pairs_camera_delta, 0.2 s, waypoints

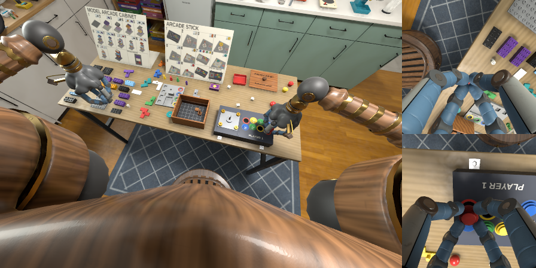R 368 -30 703, 0 41 91, -55 -76 34, 28, tips 0 -25 178, 24 0 178, 0 23 178, -24 0 178. L -464 -170 655, 0 41 91, -89 -41 18, 5, tips 0 12 178, 13 0 177, 0 -12 178, -11 0 178. Base. Camera 1520, 1 -41 -91

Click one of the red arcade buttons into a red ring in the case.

R: position x=+0 y=+4 z=+8 grip=-15 thumb thumb_x=+0 thumb_y=+6 thumb_z=-3 index index_x=-11 index_y=+0 index_z=-6 middle middle_x=+0 middle_y=-9 middle_z=-4 ring ring_x=+11 ring_y=+0 ring_z=-6 | L: position x=+0 y=+0 z=+0 grip=-5 thumb thumb_x=+0 thumb_y=-2 thumb_z=-1 index index_x=-2 index_y=+0 index_z=+0 middle middle_x=+0 middle_y=+3 middle_z=-1 ring ring_x=+3 ring_y=+0 ring_z=-2 | base forward=+0 left=+0 turn_left=+0.0
